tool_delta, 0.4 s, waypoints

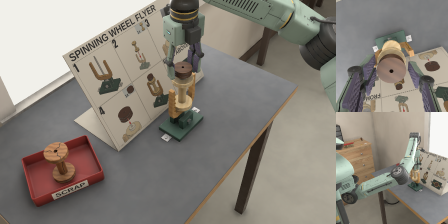R 33 546 690, 0 100 0, -84 0 -55, 58. Base. Camera 763, -1 72 70, 100 1 0

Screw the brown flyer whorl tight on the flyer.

R500500500500500500483 B500500500
